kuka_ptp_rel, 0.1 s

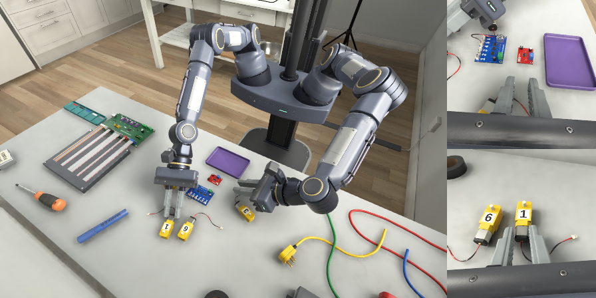R joints -11 73 -6 50 34 7 126, 812 -18 22, 77 34 -54, 41 -91 0, 20. L joints 16 67 19 48 22 72 75, 653 105 39, 2 -85 -53, -100 -2 0, 18. Torso joints 425. Camera 989 257 610, -57 -35 -74, -52 85 -1

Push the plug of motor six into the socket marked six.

R: GRIP(34.7)
